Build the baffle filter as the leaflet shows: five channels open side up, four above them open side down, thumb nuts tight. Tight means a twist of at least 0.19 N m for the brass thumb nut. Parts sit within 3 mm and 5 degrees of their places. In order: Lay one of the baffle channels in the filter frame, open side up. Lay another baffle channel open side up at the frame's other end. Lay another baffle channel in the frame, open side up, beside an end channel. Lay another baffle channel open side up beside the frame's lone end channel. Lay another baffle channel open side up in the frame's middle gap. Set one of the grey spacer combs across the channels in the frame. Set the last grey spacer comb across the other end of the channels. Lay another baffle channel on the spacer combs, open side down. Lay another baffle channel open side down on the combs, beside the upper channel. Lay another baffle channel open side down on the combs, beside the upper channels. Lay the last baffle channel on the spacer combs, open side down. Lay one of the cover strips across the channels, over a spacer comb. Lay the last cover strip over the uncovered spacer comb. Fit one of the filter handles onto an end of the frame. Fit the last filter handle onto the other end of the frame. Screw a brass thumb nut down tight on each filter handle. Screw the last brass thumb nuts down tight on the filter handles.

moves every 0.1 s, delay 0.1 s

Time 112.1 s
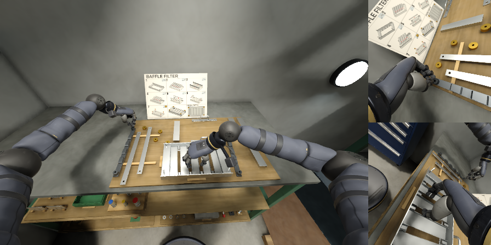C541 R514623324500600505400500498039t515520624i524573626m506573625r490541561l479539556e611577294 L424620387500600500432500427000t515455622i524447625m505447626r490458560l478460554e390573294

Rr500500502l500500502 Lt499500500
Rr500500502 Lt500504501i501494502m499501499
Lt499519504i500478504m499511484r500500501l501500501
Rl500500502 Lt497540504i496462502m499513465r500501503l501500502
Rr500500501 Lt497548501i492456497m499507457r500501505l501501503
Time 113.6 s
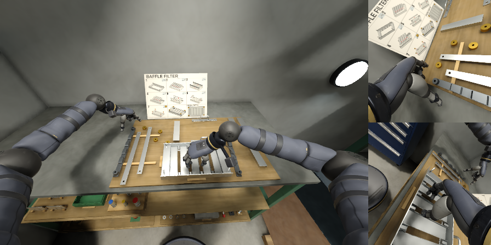C541 R514623324500600505400500498048t515509626i522587628m505557613r490540566l479540559e611577294 L424620387500600500432500427071t515512623i515396624m506457575r490460566l479461559e390573294

Rt500478497i494519496m501486465
hold
Rm501498492
Rm500500495
Rt500507501i499497501m500500496 Lt500494501i500503501
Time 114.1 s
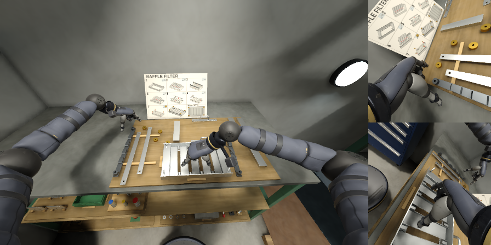C541 R514623324500600505400500498071t515488623i516606624m506543577r490540566l479540559e611577294 L424620387500600500432500427071t515512623i515396624m506457575r490460566l479461559e390573294

R494498499499500500500t500516502i499489502m500501497 Lt500486501i500512501
R486494499499501500500t500516501 Lt500485501
R472488498498502500500t500512500i500487500 Li500511500
R458483497496503500500t500510500i500490500 Li500510500
R448479496495504500500t500514500i500490500e460493529 Lt500495499i500512500
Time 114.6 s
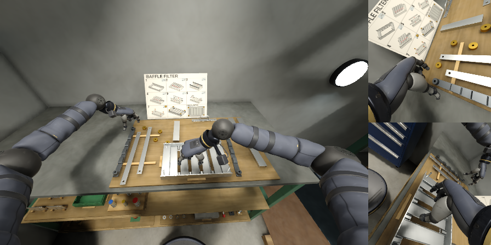C541 R500617323500600500400500501043t515508625i515588626m506544574r490540566l479540559e601577301 L423619387500600501432500427045t515495626i515413626m506457575r490460566l479461559e389573294

R444479496496505500500t500516500i500488500e453490529 Lt500499498i500512500
R442486495496505500500i500490500e449494525 Lt500491500i500511500
R440493495495505501500t500509500i500489500e446499520 Lt500490500i500512500
R439498495495505501500t500501500i500489500 Lt500490500i500505500
R439502495495505501500t500501500i500494500 Lt500491500i500506500
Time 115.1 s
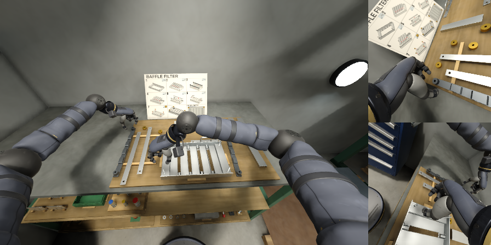C541 R471612321499600491400500510020t515523625i515573626m506544574r490540566l479540559e573575314 L424620387500600501432500427028t515485625i515429626m506457575r490460566l479461559e390573294

R439506495496505501500t500501499i500497499 Lt500490500
R440509495496505501500t501511498i501490498m500500498r500500498l500500499e445502501 L500500499t500499499i500504499
R443510495495504502500t500501500i500497500m500500499r500499500l500499500e448492500 Lt500490498i501513497m500500498r500500498l500499499
R446510496496504502500t501508498i501490498m500500498r500500499l500500499e452482499 Lt500499500i500501500m500500499r500500499l500499500
R455510497497504501500t499497501i499503501m500500501r500500501l500500501e458486496 Lt501489498i501508498m500500499r500500499l500499499
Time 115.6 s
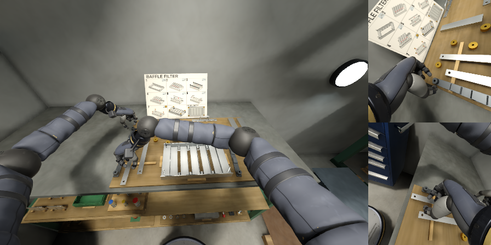C541 R439616318497598482402501518012t515528624i516565625m506544573r490540566l479539559e543572315 L424620387500600500432500427012t515475624i516438624m506457573r490460565l478461559e390573293

R465509498498504501500 L500499500t500501501i499494502m500500501r500500501l500500501
R476507499 Lt499500501i499495501
R486505499499501501500 Lt499503501
R494503500t500499500i500501500
hold
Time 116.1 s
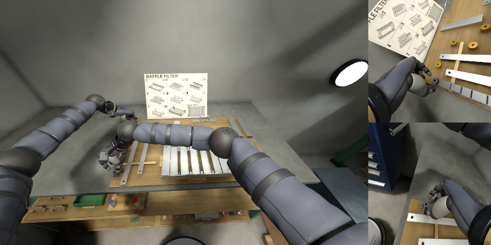C541 R426619317496598479402501521015t515526624i515568626m506544574r490540566l479539560e531572312 L423619387500600500432500427015t515475624i515432626m506457574r490460566l478461559e390573294

hold
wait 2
R501501501 L501501499499499500500
R501503501 L501503499
R501504501 L501504500
R501505500 L500505500
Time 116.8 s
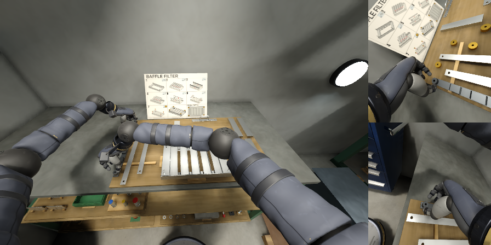C541 R427620317496598479402500521015t515526624i515568626m506544574r490540566l479539560e532572312 L424620387500600500433500426015t515475624i515432626m506457574r490460566l478461559e390574294

R500506500 L500505500
R500506500 L500504500
R500506500 L500504499
R500506500 L500505499
R500506499 L500505500
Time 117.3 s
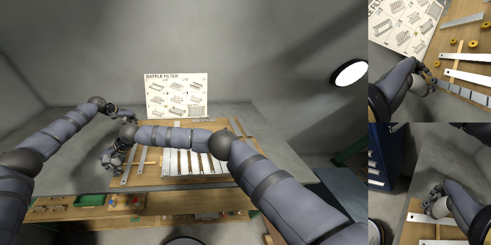C541 R427624317496598479402500521015t515526624i515568626m506544574r490540566l479539560e531574311 L424623387500600500433500426015t515475624i515432626m506457574r490460566l478461559e390575293

R500505499 L500504500
R500503500 L500504500
L500504500
L501503500
hold
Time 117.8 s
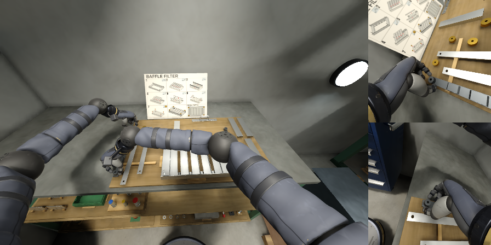C541 R427625317496598479402500521015t515526624i515568626m506544574r490540566l479539560e531575311 L424625387500600500433500426015t515475624i515432626m506457574r490460566l478461559e390576293

L500500500
hold
Rt500503500i500496500 Lt500496500i500504500
Rt500505500i500495500 Lt500495500i500506500
Ri500494500 Lt500495500i500506500
Rt500504500i500494500 Lt500496500i500506500
